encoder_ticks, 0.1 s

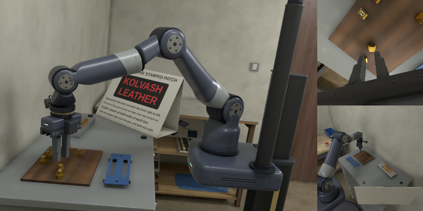R joints -28 57 49 0 73 57, 607 286 1015, 0 0 -100, -48 -88 0, 21. Torso joints 587. Base. Camera 377 1059 1379, -5 -97 -23, -99 2 11
1729,2699,2602,2044,2883,2695,21,587,0,0,2048

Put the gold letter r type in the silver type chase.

1706,2725,2571,2048,2886,2807,21,587,0,0,2048
